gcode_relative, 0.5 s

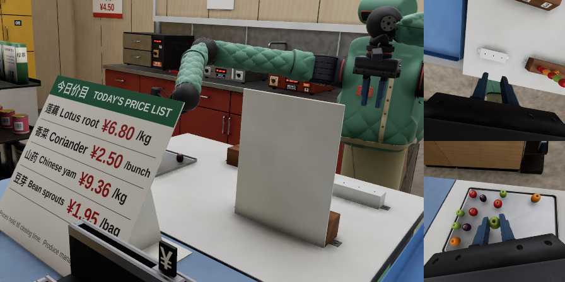R 891 -615 101, 19 -68 -71, -96 -27 0, 22. L 744 59 290, 0 0 -100, -16 -99 0, 28. Base. Camera 1923 207 476, -84 -46 -28, -49 87 5

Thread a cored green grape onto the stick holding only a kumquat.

T1 G91 G1 X-51.5 Y81.3 Z65.1 A-0.2 B0.1 C12.6 S20.7
T2 G91 G1 X0.3 Y-0.3 Z-0.2
